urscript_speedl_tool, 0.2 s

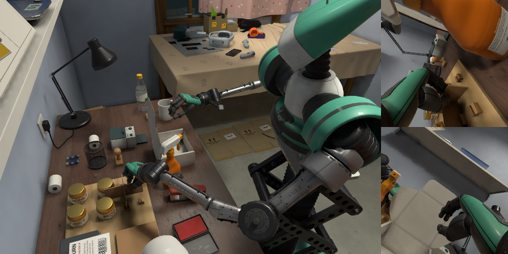R -70 631 968, -72 57 -39, -50 -82 -28, 13, tips 15 33 124, 24 61 125, 7 61 125, -10 40 66, -22 39 59. L -217 752 674, -50 86 -5, 27 11 -96, 0, tips 14 -38 124, 24 -51 125, 5 -51 125, -10 -43 56, -22 -42 51. Base. Camera 821, 0 58 81, 100 0 0

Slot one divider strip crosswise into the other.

speedl(in_tool([0.000, 0.000, 0.000, 0.00, 0.00, 0.00]), a=5) # right
rq_move(220) # right
set_thumb([0.000, 0.000, 0.000]) # right
set_index([0.000, 0.000, 0.000]) # right
set_middle([0.000, 0.000, 0.000]) # right
set_ring([0.000, 0.000, 0.000]) # right
set_little([0.000, 0.000, 0.000]) # right
speedl(in_tool([0.015, 0.003, 0.029, 0.00, 0.00, 0.00]), a=5) # left
rq_move(255) # left
set_thumb([0.000, 0.000, 0.000]) # left
set_index([0.000, 0.000, 0.000]) # left
set_middle([0.000, 0.000, 0.000]) # left
set_ring([0.000, 0.000, 0.000]) # left
set_little([0.000, 0.000, 0.000]) # left
set_base([0.000, 0.000, 0.00])
